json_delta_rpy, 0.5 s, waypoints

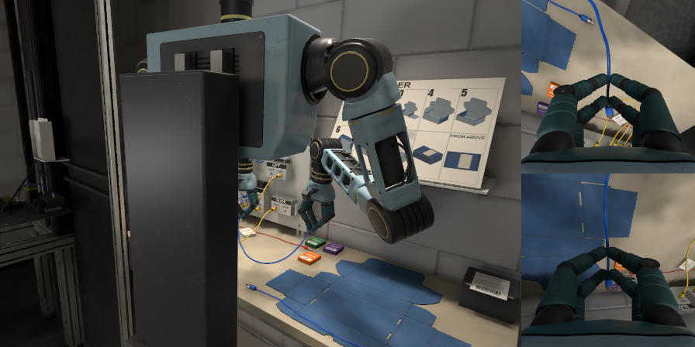R 346 -67 187, 6 11 -99, 8 99 12, 0, tips 19 -8 130, 19 5 129, -19 8 131, -19 -8 130. L 293 150 189, 1 0 -100, -33 94 0, 0, tips 18 9 129, 19 -7 129, -19 -7 129, -19 8 129. Base. Camera -488 -395 520, 83 51 -21, 53 -85 2

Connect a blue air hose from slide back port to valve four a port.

{"right": {"position": {"x": 0.4, "y": -0.5, "z": 0.0}, "rotation": {"roll": 0.1, "pitch": -0.1, "yaw": 0.0}, "thumb": {"thumb_x": 0.0, "thumb_y": 5.1, "thumb_z": -2.1}, "index": {"index_x": 0.0, "index_y": -7.0, "index_z": -3.0}, "middle": {"middle_x": 0.0, "middle_y": -9.8, "middle_z": -4.1}, "ring": {"ring_x": 0.0, "ring_y": 9.1, "ring_z": -4.1}}, "left": {"position": {"x": 0.1, "y": -0.2, "z": -0.1}, "rotation": {"roll": 0.1, "pitch": 0.3, "yaw": -0.2}, "thumb": {"thumb_x": 0.0, "thumb_y": -4.0, "thumb_z": -1.0}, "index": {"index_x": 0.0, "index_y": 5.0, "index_z": -2.0}, "middle": {"middle_x": 0.0, "middle_y": 6.0, "middle_z": -2.0}, "ring": {"ring_x": 0.0, "ring_y": -6.0, "ring_z": -2.0}}, "base": {"forward": -0.1, "left": 0.1, "turn_left": 0.0}}
